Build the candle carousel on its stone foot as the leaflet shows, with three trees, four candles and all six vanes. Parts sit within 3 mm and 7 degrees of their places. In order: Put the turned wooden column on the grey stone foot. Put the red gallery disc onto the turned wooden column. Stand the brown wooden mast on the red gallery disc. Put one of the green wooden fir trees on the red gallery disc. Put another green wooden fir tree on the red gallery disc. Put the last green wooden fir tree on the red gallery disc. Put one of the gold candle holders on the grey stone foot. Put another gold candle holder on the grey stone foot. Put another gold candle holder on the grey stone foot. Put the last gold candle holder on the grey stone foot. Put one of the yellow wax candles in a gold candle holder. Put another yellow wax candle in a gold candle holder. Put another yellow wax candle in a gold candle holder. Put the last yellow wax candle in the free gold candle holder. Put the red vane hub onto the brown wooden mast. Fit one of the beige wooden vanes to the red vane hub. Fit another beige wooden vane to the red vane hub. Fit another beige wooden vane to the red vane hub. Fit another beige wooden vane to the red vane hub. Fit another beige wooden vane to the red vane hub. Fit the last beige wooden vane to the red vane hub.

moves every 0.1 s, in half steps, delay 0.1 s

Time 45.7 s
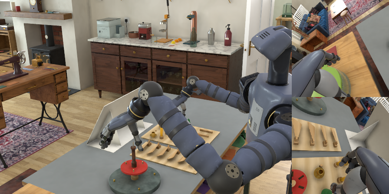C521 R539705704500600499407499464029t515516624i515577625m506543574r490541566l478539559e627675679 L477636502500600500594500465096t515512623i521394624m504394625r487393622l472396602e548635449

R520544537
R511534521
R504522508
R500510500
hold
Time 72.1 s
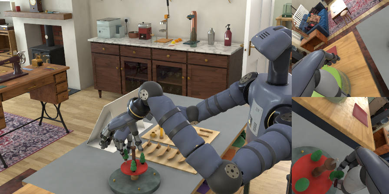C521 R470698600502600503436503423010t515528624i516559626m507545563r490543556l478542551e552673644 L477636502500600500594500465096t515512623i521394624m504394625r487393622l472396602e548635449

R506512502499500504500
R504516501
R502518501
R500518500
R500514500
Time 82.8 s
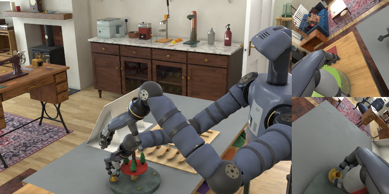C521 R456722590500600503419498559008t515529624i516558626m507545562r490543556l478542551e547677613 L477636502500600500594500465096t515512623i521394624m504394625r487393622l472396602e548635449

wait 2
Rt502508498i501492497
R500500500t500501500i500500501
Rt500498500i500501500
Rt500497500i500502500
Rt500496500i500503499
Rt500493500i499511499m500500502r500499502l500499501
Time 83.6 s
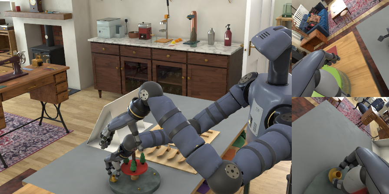C521 R456722590500600503419498559012t515526624i516560626m507545562r490543556l478542551e547677613 L477636502500600500594500465096t515512623i521394624m504394625r487393622l472396602e548635449

R502498501t500499500i499505499m500499507r500497503l500500503
R502488501t500494500i499510500m500499505r500498506l500499504
R500476500t500493500i500509500m500499507r500499504
R499456502t500495500m500500505r500500503l501497504
R501436504m500500505r500500502l501498503
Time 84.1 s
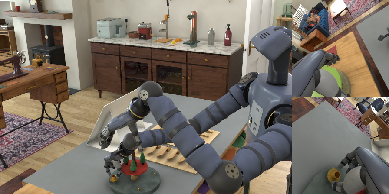C521 R456719590500600503419498559024t515519625i515573626m507544569r490540561l478541555e547677613 L477636502500600500594500465096t515512623i521394624m504394625r487393622l472396602e548635449

R503412516r500500502l501499503
R504396529r500500502
R508392554500498500500r500500502
R514400579500496500500r500500502l500500501e493478566
R518420602498496499500e502484582
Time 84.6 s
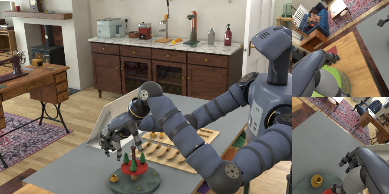C521 R457694598499600503419498558028t515517624i515576626m507544574r490540565l479539559e544672624 L477637501500600500594500465096t515512623i521394624m504394625r487393622l472396602e548635449

R521440618499496497500
R524462628501494498500
R525476630500494500500
R529490632498496499500
R531496631498496499500
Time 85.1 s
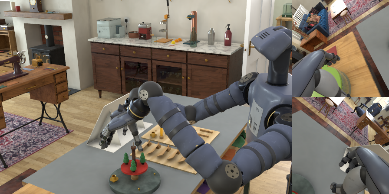C521 R463682627499600502416498555028t515517625i515576626m507544574r490540566l479539560e549671642 L477636502500600500594500465096t515512623i521394624m504394625r487393622l472396602e547635449

R536506630500496500500e555500584
R537512631500496500500
R543518628500496500500
R546522625500496500500
R548526624500496500500
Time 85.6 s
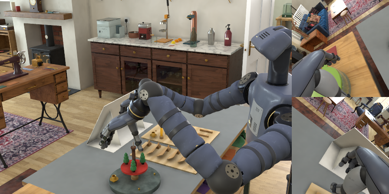C521 R472684662500600501414499552028t515517625i515576626m507544574r490540566l479539560e564672663 L477636502500600500594500465096t515512623i521394624m504394625r487393622l472396602e548635449

R551528623500494500500
R557530619
R559530617500496500500
R564530615498496499500
R567532614498496499500
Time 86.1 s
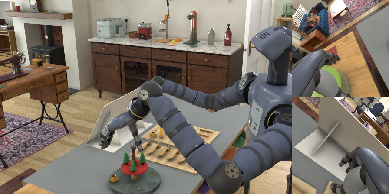C521 R489692697500600501412499547028t515517625i515576626m507544574r490540566l479539560e588670679 L477636502500600500594500465096t515512623i521394624m504394625r487393622l472396602e548635449

R570532611500496500500
R571534609500496500500
R574536608500496500500
R576538607500496500500
R576538602500496500500
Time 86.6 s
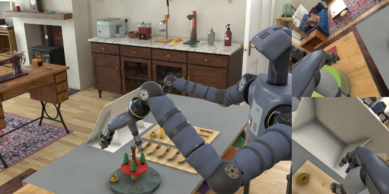C521 R506700723500600500410500544028t515517625i515576626m507544574r490540566l479539560e601667685 L477636502500600500594500465096t515512623i521394624m504394625r487393622l472396602e548635449

R575540598501496498500
R568540587
R558540574
R545540557502498501500
R532538539
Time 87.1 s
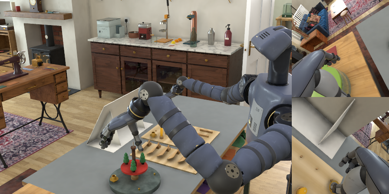C521 R525711748500600499409501542028t515517625i515576626m507544574r490540566l479539560e606665686 L477636502500600500594500465096t515512623i521394624m504394625r487393622l472396602e548635449

R520532522
R507522509
R501512503
R500504500
hold
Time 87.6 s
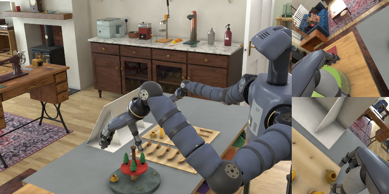C521 R529718754500600500409500541028t515517625i515576626m507544574r490540566l479539560e604665686 L477636502500600500594500465096t515512623i521394624m504394625r487393622l472396602e548635449

hold
hold
R501506498t500504500i500496500
R501514498t500505500i500495500
R501524498t500505500i500495500
R500528500t500505500i500495500
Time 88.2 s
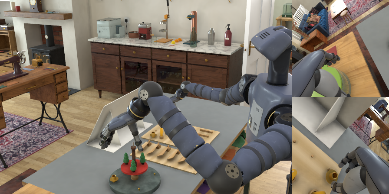C521 R530721753500600500409500541021t515521625i515572626m507544574r490540566l479539560e603666685 L477636502500600500594500465096t515512623i521394624m504394625r487393622l472396602e548635449

R500524500498502499500t500504500i500495500
R500516500t500504500i500494500
R500506500500500500500t500505500i500494500
Rt500505500i500494500
R500500500t499505500i500494500
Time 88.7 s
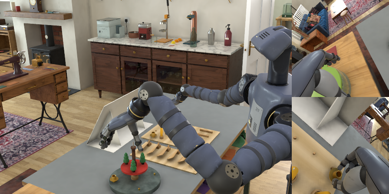C521 R530724753500600499409500541012t515527625i515564626m507544574r490540566l479539560e601667684 L477636502500600500594500465096t515512623i521394624m504394625r487393622l472396602e548635449

Rt499505500i500494500
Rt500502499i500497499
Rt501508497i501492497m500500499r500501499l500500499
R500498500t501513496i502487495m500500497r500500497l501500497
R500488500t502515496i503486495
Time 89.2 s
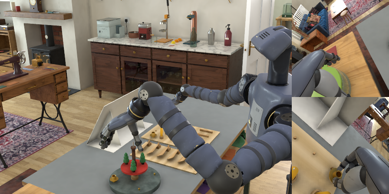C521 R529725753500600500409500541007t515530624i516560625m507544573r490540565l479539559e601667684 L477636502500600500594500465096t515512623i521394624m504394625r487393622l472396602e548635449

R501476498m500500497r500500497l501501497
R499460496i502486495m500500497r500500497l501500497
R497444490m500500497r500500497l500500498
R488428470500498500500m500500497r500500497l500500498
R478422443500494500500
